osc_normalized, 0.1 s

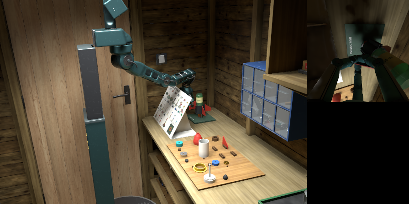R 600 243 919, 30 -9 -95, 82 -49 30, 0, tips 0 -6 152, 6 3 152, -9 5 152. Base. Camera -172 -1584 1627, 24 92 -32, 96 -27 -5

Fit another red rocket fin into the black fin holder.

[0.005, -0.005, -0.066, 0.000, 0.000, 0.000, 0.93, 0.000, 0.000, 0.000, 0.000, 0.000, 0.000, 0.000, 0.000, 0.000, 0.000, 0.000, 0.000]
